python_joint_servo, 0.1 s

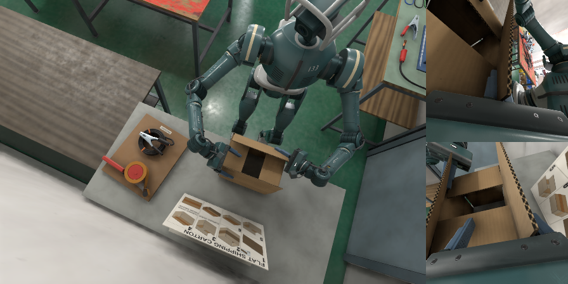R joints 62 37 -43 74 -72 79 -58, 571 -138 211, 8 83 -55, 100 -9 0, 92. L joints 57 27 -46 81 -60 90 -22, 446 30 206, -43 -81 -39, -74 6 67, 3. Torso joints 420. Base. Camera 803 -198 1162, -31 -6 -95, -28 96 3
right.servo_j([1.082, 0.644, -0.758, 1.289, -1.258, 1.381, -1.018])
right.gripper.move(0.092)
left.servo_j([0.989, 0.473, -0.802, 1.416, -1.042, 1.564, -0.390])
left.gripper.move(0.003)
torso.move(0.420)
base.move(0.000, 0.000, 0.000)

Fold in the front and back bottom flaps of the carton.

right.servo_j([1.213, 0.618, -0.813, 1.308, -1.317, 1.445, -0.888])
left.servo_j([1.001, 0.435, -0.825, 1.314, -0.974, 1.627, -0.303])
left.gripper.move(0.000)
